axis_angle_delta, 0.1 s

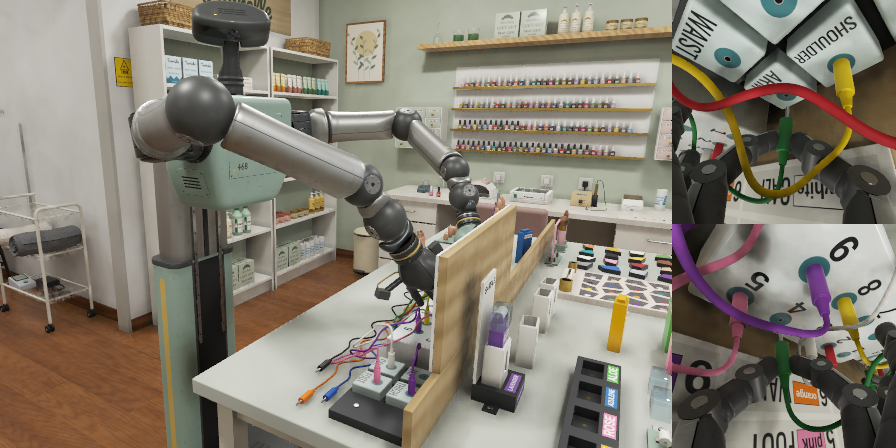R 659 -56 961, 38 46 -80, -76 65 1, 5, tips 0 -13 144, 23 78 145, 0 10 146, -23 87 142. L 662 186 937, 37 -47 -80, 77 64 -2, 5, tips 0 13 144, 23 -78 145, 0 -10 146, -23 -78 145. Base. Camera 915 -890 1323, -51 83 -23, 85 53 1

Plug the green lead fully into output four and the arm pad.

right position: 0.0 0.0 0.0; gripper: 0.0; thumb: 0.0 2.4 -1.2; index: 0.0 0.0 0.0; middle: 0.0 -3.5 -2.2; ring: 0.0 0.3 -0.2
left position: 0.0 0.0 0.0; rotation: 0.00 0.04 1.00 1.5; gripper: 0.0; thumb: 0.0 -2.4 -1.3; index: 0.0 -0.1 0.0; middle: 0.0 3.5 -2.3; ring: 0.0 0.0 0.0
base: 0.0 0.0 0.0
